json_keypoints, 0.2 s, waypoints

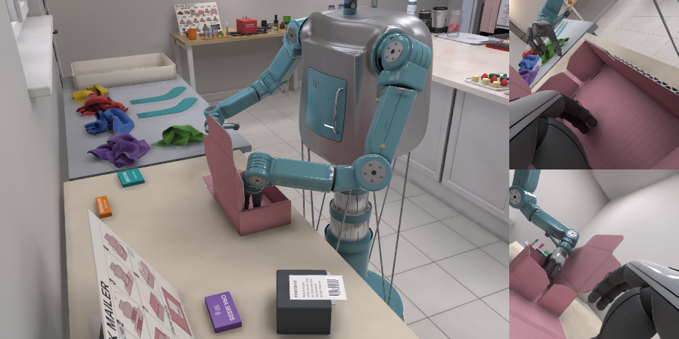R 390 -259 79, 28 65 -70, 31 63 71, 52, tips 15 13 124, 21 80 125, 4 80 125. L 418 65 16, 2 -1 -100, 6 100 -1, 78, tips 14 0 124, 21 -93 125, 4 -94 125. Base. Camera 890 1107 718, -38 -81 -44, -90 44 -3
{"right": {"points": [355.6, -337.6, 163.6, 378.7, -282.1, 53.8, 400.7, -236.8, 104.7], "thumb": [14.9, 13.5, 123.8], "index": [20.9, 79.9, 125.2], "middle": [3.8, 80.3, 124.7]}, "left": {"points": [416.4, 66.3, 136.3, 421.2, 114.2, 15.9, 415.4, 16.4, 16.7], "thumb": [14.1, -0.5, 123.9], "index": [21.1, -93.4, 125.3], "middle": [3.9, -93.5, 124.6]}, "base": [0.0, 0.0, 0.000]}

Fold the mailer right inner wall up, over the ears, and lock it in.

{"right": {"points": [355.1, -329.9, 141.7, 379.2, -274.8, 31.9, 401.2, -229.8, 82.4], "thumb": [15.0, 13.6, 123.8], "index": [21.0, 80.0, 125.1]}, "left": {"points": [415.2, 70.9, 120.4, 418.1, 118.2, 0.2, 412.3, 22.5, 0.7], "thumb": [15.1, -1.6, 124.3], "index": [21.1, -92.2, 125.5], "middle": [3.9, -93.5, 125.6]}, "base": [-0.1, 0.0, 0.000]}
